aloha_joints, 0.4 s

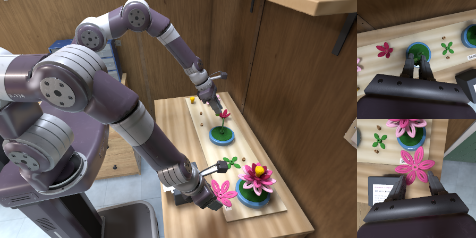R joints 19 -6 83 77 84 15 68, 450 -265 131, 47 10 -87, 21 -98 0, 57. L joints -4 42 18 84 58 14 102, 608 103 165, 45 -23 -86, -47 -88 0, 18. Torso joints 788. Base. Camera 314 -562 699, 13 76 -63, 98 -21 -5
[-0.075, 0.730, 0.323, 1.465, 1.010, 0.237, 1.784, 0.19, 0.333, -0.112, 1.446, 1.335, 1.469, 0.254, 1.192, 0.61, 0.788, 0.000, 0.000, 0.000]

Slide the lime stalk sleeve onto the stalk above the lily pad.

[-0.136, 0.835, 0.142, 1.480, 0.796, 0.234, 2.071, 0.11, 0.334, -0.113, 1.446, 1.336, 1.469, 0.255, 1.192, 0.54, 0.788, 0.000, 0.000, 0.000]
